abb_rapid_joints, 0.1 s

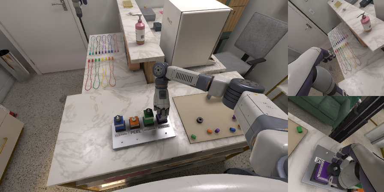R joints 62 35 -77 80 99 -105 -124, 463 -188 111, -1 1 -100, -99 16 1, 31, tips 15 24 125, 24 70 125, 7 70 125, -10 40 66, -22 39 59. L joints 106 20 -65 78 66 -102 51, 620 82 559, 0 0 -100, -100 0 0, 96, tips 15 12 123, 21 -106 124, 4 -106 125, -13 -107 122, -28 -104 102. Torso joints 801. Base. Camera 125 -14 688, 62 -13 -77, -20 -98 0
T_ROB_R: MoveAbsJ [62.5,34.6,-77.1,80.5,99.2,-104.7,-123.9], vmax, fine, tool0;
T_ROB_R: g_MoveTo 31.1;
T_ROB_R: Set_thumb [14.9,23.7,124.7];
T_ROB_R: Set_index [24.0,69.6,125.4];
T_ROB_R: Set_middle [6.6,69.9,125.1];
T_ROB_R: Set_ring [-10.3,40.5,65.7];
T_ROB_R: Set_little [-21.7,38.9,59.3];
T_ROB_L: MoveAbsJ [105.8,20.5,-64.6,78.1,66.5,-102.1,50.6], vmax, fine, tool0;
T_ROB_L: g_MoveTo 96.0;
T_ROB_L: Set_thumb [15.1,12.0,123.1];
T_ROB_L: Set_index [21.1,-105.7,124.2];
T_ROB_L: Set_middle [4.0,-106.2,125.3];
T_ROB_L: Set_ring [-12.5,-106.9,121.5];
T_ROB_L: Set_little [-28.1,-104.4,102.2];
Set_torso [801.5];
Set_base [0.0,0.0,0.0];

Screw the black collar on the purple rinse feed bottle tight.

T_ROB_R: MoveAbsJ [62.6,34.4,-77.3,80.7,98.6,-104.9,-124.1], vmax, fine, tool0;
T_ROB_R: g_MoveTo 26.4;
T_ROB_R: Set_thumb [14.8,23.7,123.7];
T_ROB_R: Set_index [24.0,64.6,125.4];
T_ROB_R: Set_middle [6.6,64.9,125.1];
T_ROB_R: Set_ring [-10.4,40.6,65.9];
T_ROB_R: Set_little [-21.0,39.6,59.5];
Set_base [0.0,-0.1,0.0];
